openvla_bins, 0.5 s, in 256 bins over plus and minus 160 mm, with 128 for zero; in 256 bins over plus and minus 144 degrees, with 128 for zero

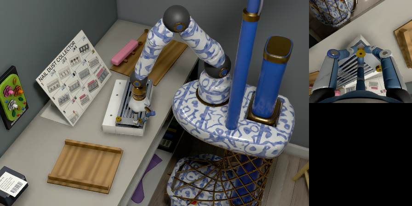R -66 77 1853, -1 70 71, -99 11 -12, 19, tips 0 -17 146, 15 9 146, -15 9 146. Base. Camera 1462, -1 -71 -71

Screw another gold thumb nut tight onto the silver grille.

128 128 128 128 168 168 8 128 128 128 128 128 128 128 128 128 128 128 128
